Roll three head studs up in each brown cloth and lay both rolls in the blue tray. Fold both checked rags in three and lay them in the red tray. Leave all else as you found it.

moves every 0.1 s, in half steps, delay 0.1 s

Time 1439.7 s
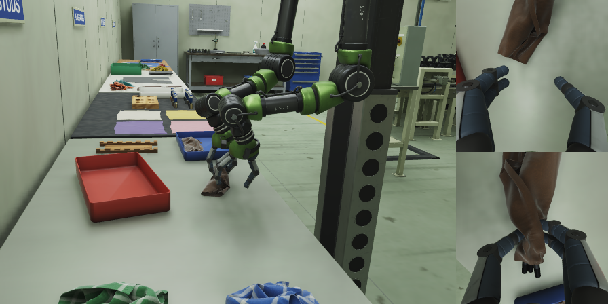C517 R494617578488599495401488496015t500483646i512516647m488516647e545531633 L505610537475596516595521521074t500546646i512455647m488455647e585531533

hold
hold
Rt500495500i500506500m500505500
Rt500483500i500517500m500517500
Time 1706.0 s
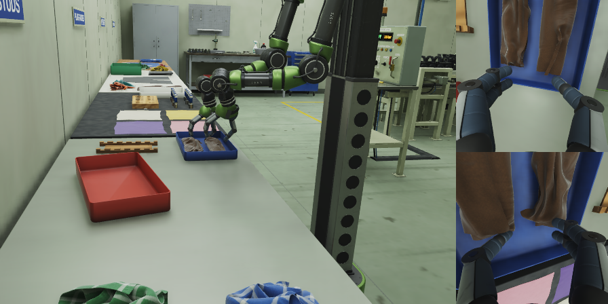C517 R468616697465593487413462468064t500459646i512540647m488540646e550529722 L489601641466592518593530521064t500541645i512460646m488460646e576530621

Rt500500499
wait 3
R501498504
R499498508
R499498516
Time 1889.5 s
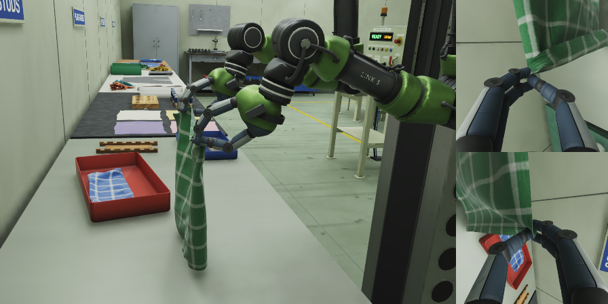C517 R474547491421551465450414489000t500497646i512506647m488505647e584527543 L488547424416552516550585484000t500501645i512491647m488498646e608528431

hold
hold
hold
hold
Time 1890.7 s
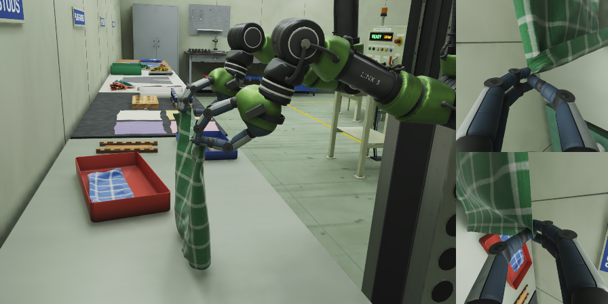C517 R474547491421551465450414489000t500497646i512506647m488505647e584527543 L488547424416552516550585484000t500501645i512491647m488498646e608528431

hold
hold
hold
hold
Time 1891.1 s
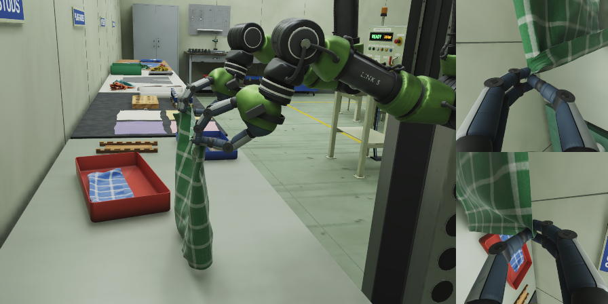C517 R474547491421551465450414489000t500497646i512506647m488505647e584527543 L488547424416552516550585484000t500501645i512491647m488498646e608528431

hold
hold
hold
hold
hold
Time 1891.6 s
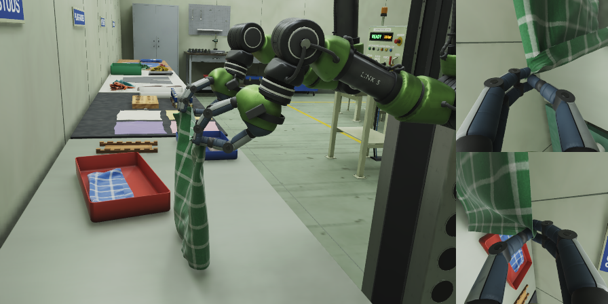C517 R474547491421551465450414489000t500497646i512506647m488505647e584527543 L488547424416552516550585484000t500501645i512491647m488498646e608528431

R503496499 L502500501498502499500
R503492499499500502500 L502500501496506499500
R503486499498500506500 L501502503494512498500
R502482501497500508500 L501504503492516497500
R502480501499500510500 L501504503491520497500
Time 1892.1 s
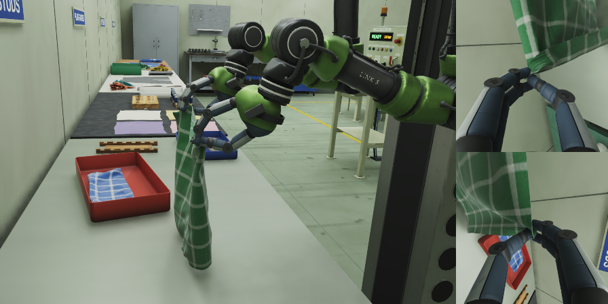C517 R474546491420549465451413489000t500497646i512506647m488505647e585527544 L488548424417553519550584479000t500501645i512491647m488498646e607528431

R502478501499500510500 L501504503490520499500
R504478499499500510500 L501504504490522499500
R504476499497500509500 L501504504490520499500
R503476499497500509500 L501504504488520498500
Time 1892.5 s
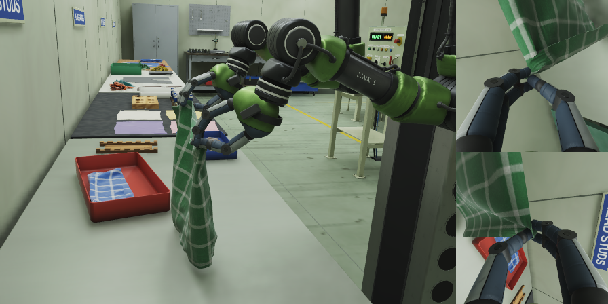C517 R474542491418545464456411490000t500497646i512506647m488505647e586527545 L488549425420555525548582469000t500501645i512491647m488498646e605528431

R503476499497500509500 L501504503488520498500
R503476499497500509500 L501504503488522498500
R503476499497500509500 L501502503490522499500
R503476499497500509500 L501502503487520500500
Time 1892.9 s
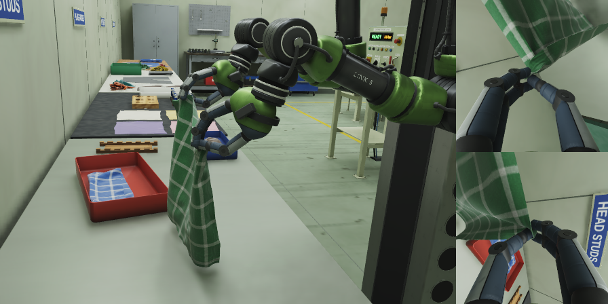C517 R474539491416541464460409491000t500497646i512506647m488505647e587527545 L488550425424557530545580460000t500501645i512491647m488498646e604528431

R504476499499500510500 L501502503484520503500
R504474499499500510500 L501502503481520506500
R504474499499500510500 L503502505480520508500
R503472499497500509500 L503502505480520508500
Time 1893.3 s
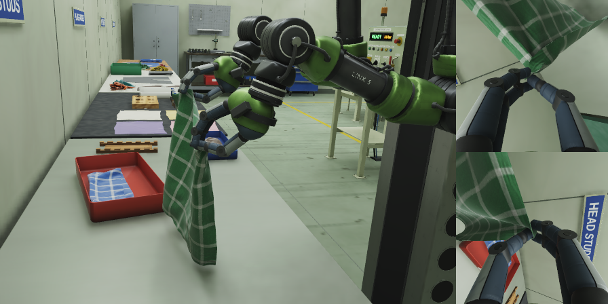C517 R474535490414535463465407492000t500497646i512506647m488505647e589526546 L488550426426559533537576447000t500501645i512491647m488498646e604528431

R503474499497500509500 L503502505480520508500
R503474499497500509500 L501502503479520508500
R503474499499500510500 L501502503479520508500
R503472499499500510500 L501500503479520508500
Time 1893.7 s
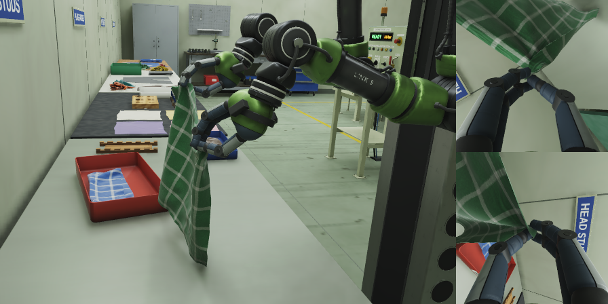C517 R474531490412531463470405493000t500497646i512506647m488505647e589526547 L488551426428560535528571436000t500501645i512491647m488498646e605528431

R504472499499500510500 L501500503480520508500
R504476499 L501500503483518507500
R504480499498500506500 L502500501487514506500
hold
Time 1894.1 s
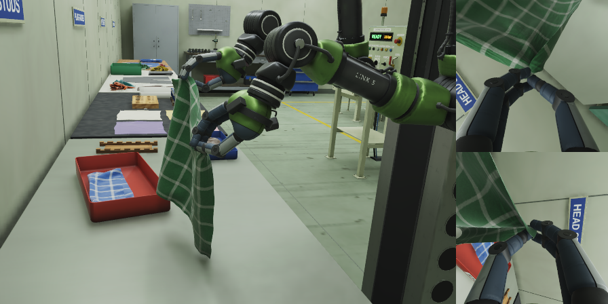C517 R474527490411527463473404494000t500497646i512506647m488505647e590526547 L487551427429560536519566428000t500501645i512491647m488498646e606528431

L502500501495504503500
hold
hold
hold
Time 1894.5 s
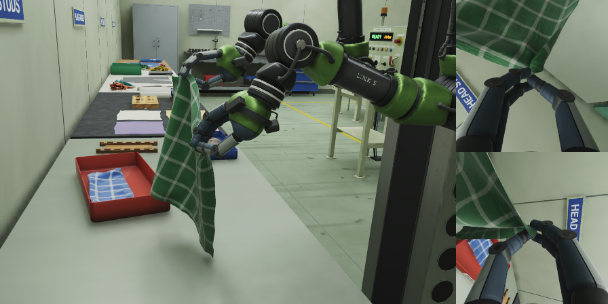C517 R474526490411526462474403494000t500497646i512506647m488505647e590526548 L487551427429560536517564425000t500501645i512491647m488498646e607528431

hold
hold
hold
hold
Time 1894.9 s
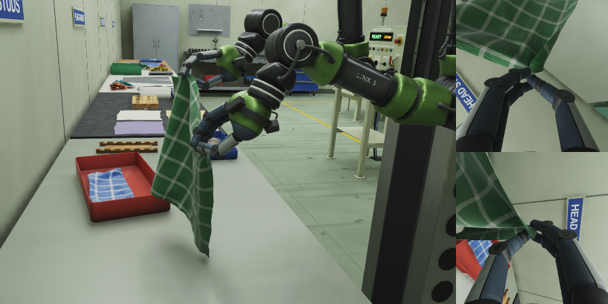C517 R474526490411526462474403494000t500497646i512506647m488505647e590526548 L487551427429560536517564425000t500501645i512491647m488498646e607528431

hold
hold
hold
hold
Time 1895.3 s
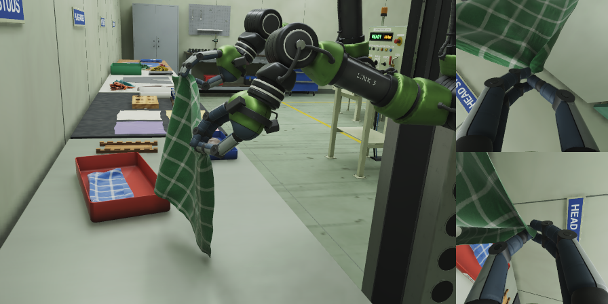C517 R474526490411526462474403494000t500497646i512506647m488505647e590526548 L487551427429560536517564425000t500501645i512491647m488498646e607528431

hold
hold
hold
hold
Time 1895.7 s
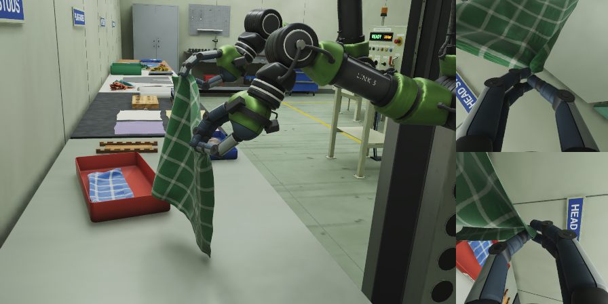C517 R474526490411526462474403494000t500497646i512506647m488505647e590526548 L487551427429560536517564425000t500501645i512491647m488498646e607528431

hold
hold
hold
hold
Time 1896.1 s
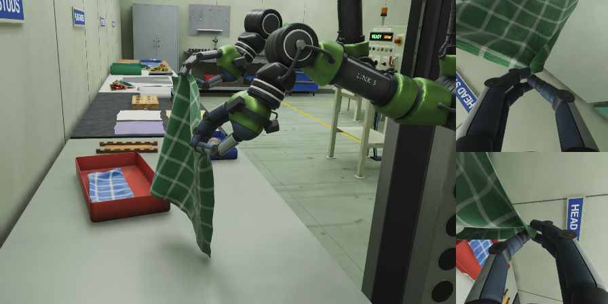C517 R474526490411526462474403494000t500497646i512506647m488505647e590526548 L487551427429560536517564425000t500501645i512491647m488498646e607528431

hold
hold
hold
hold
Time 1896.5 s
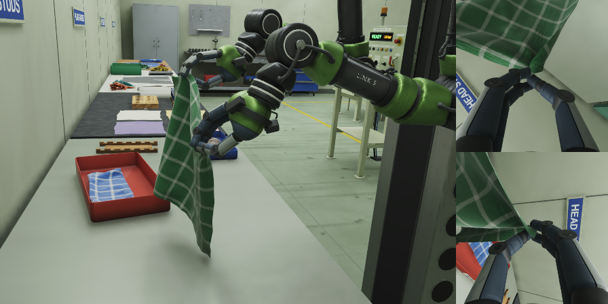C517 R474526490411526462474403494000t500497646i512506647m488505647e590526548 L487551427429560536517564425000t500501645i512491647m488498646e607528431

hold
hold
hold
hold
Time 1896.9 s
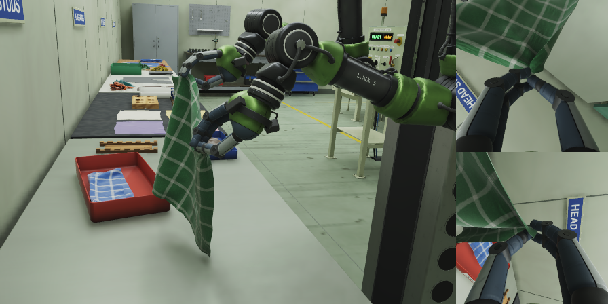C517 R474526490411526462474403494000t500497646i512506647m488505647e590526548 L487551427429560536517564425000t500501645i512491647m488498646e607528431

hold
hold
hold
hold
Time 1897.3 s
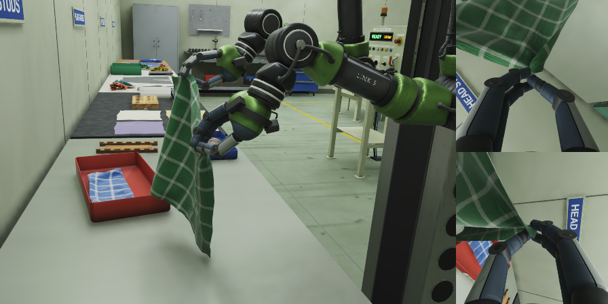C517 R474526490411526462474403494000t500497646i512506647m488505647e590526548 L487551427429560536517564425000t500501645i512491647m488498646e607528431

hold
hold
hold
hold
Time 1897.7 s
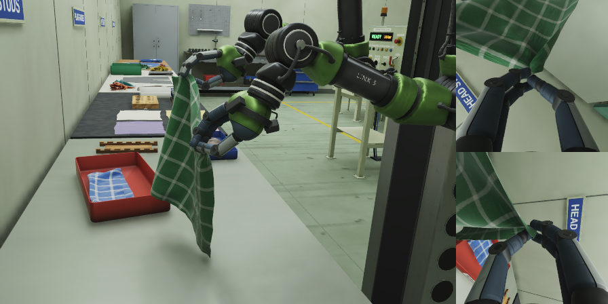C517 R474526490411526462474403494000t500497646i512506647m488505647e590526548 L487551427429560536517564425000t500501645i512491647m488498646e607528431

hold
hold
hold
hold
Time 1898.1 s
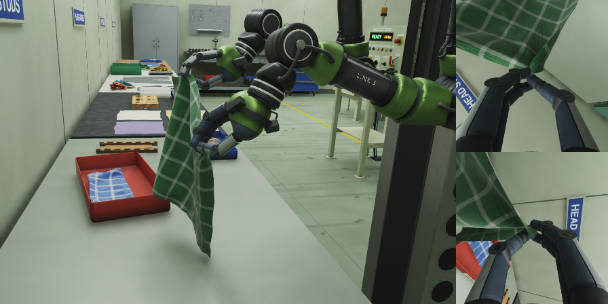C517 R474526490411526462474403494000t500497646i512506647m488505647e590526548 L487551427429560536517564425000t500501645i512491647m488498646e607528431

hold
hold
hold
hold
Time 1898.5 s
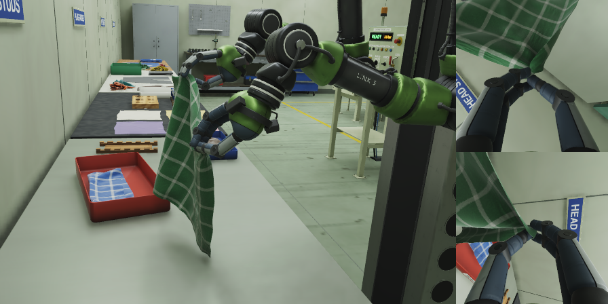C517 R474526490411526462474403494000t500497646i512506647m488505647e590526548 L487551427429560536517564425000t500501645i512491647m488498646e607528431

hold
hold
hold
hold
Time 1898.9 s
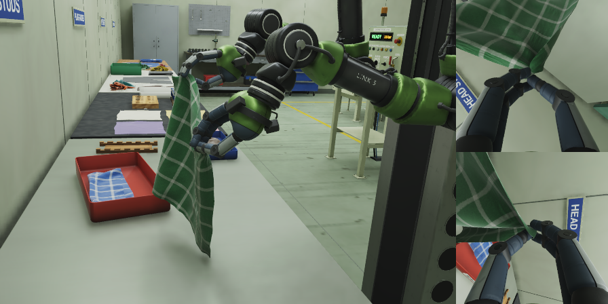C517 R474526490411526462474403494000t500497646i512506647m488505647e590526548 L487551427429560536517564425000t500501645i512491647m488498646e607528431

hold
hold
hold
hold
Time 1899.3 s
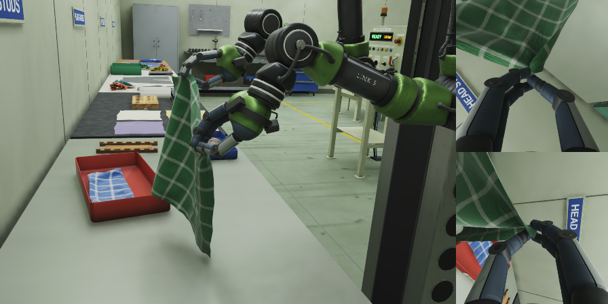C517 R474526490411526462474403494000t500497646i512506647m488505647e590526548 L487551427429560536517564425000t500501645i512491647m488498646e607528431

hold
hold
hold
hold
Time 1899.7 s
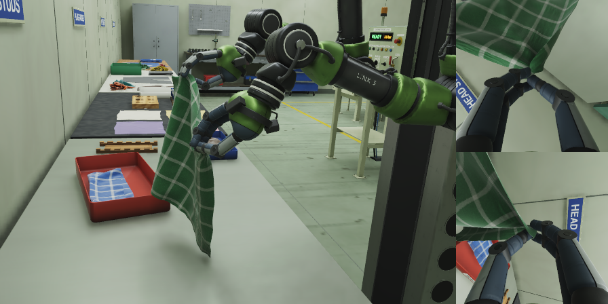C517 R474526490411526462474403494000t500497646i512506647m488505647e590526548 L487551427429560536517564425000t500501645i512491647m488498646e607528431

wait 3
R502502501 L503498499497504501500
R502506501501502498500 L503498499495508503500
R501512503501502496500 L503496497491512503500
R501516503502502494500 L503496497485516506500
R501520503503502492500 L503496497483518507500
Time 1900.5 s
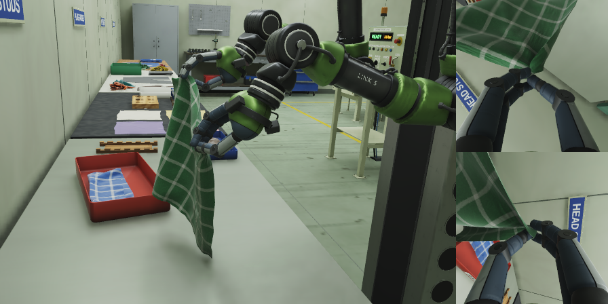C517 R474528490411527463473404494000t500497646i512506647m488505647e590526548 L488551426430561537513562423000t500501645i512491647m488498646e607528431

R501522503503502492500 L503496497481520506500
R501522503503502492500 L503496497481522506500
R501522503503502492500 L503496497481522506500
R501520503503502492500 L503498497481522506500
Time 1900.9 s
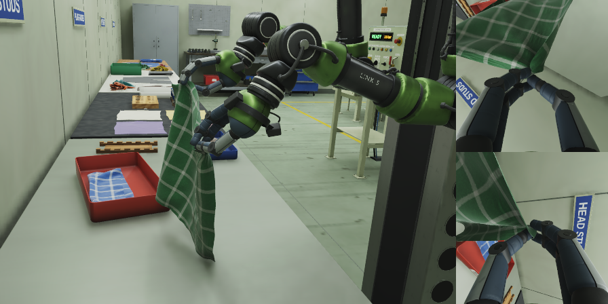C517 R474531490412531464469405493000t500497646i512506647m488505647e589526547 L488550426432562539502554416000t500501645i512491647m488498646e608528431

R501520503503502492500 L503498497480520508500
R501520503503502492500 L503498497480520508500
R501520504503502492500 L501496496480522508500
R503520505503502492500 L501496496482522509500
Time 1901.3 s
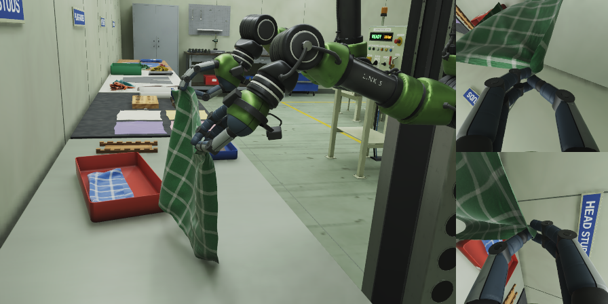C517 R473535490413535466465407492000t500497646i512506647m488505647e588526547 L488550425434564540490545411000t500501645i512492647m488498646e609528431

R501520503503502492500 L501496496484524510500
R501518503503504492500 L504498495484524511500
R501518503503504492500 L504498495484524511500
R501518503504502493500 L504498495483524513500
